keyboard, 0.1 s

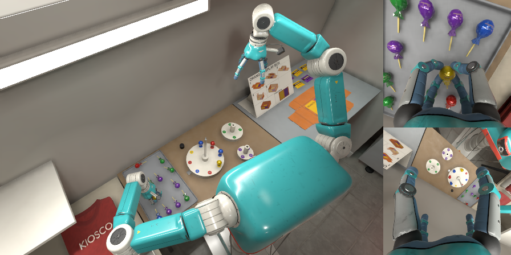R 225 546 715, 0 100 0, -89 0 -45, 126, tips 0 -73 123, 72 0 123, 0 72 123, -72 0 123. L -230 1112 404, 26 96 -4, 14 -8 -99, 23, tips 0 18 123, 18 0 123, 0 -18 123, -19 0 123. Base. Camera 1163, -3 79 62, 100 3 0

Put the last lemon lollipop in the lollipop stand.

L> d17 r8 w18 k1 q3 l4 x15
